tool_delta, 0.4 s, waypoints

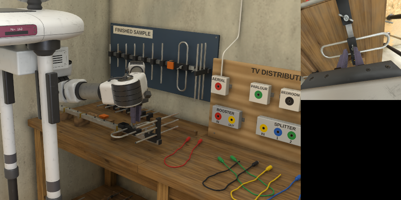R -48 553 1636, 0 100 1, -66 1 -76, 19. Base. Camera 665, 1 27 96, 100 -3 0

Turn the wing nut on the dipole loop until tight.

R495507500499500499498 B500500500
